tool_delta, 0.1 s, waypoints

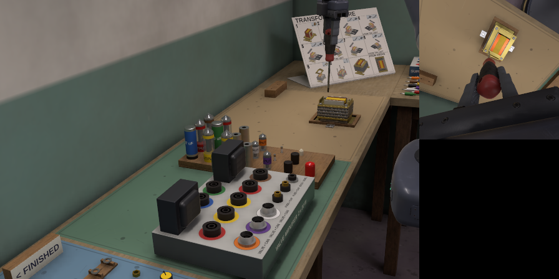R 360 273 1468, -2 100 0, 27 1 -96, 32. Base. Camera 1329, -2 37 93, 100 7 0

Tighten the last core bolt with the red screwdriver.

R501513500499500395492 B500501500
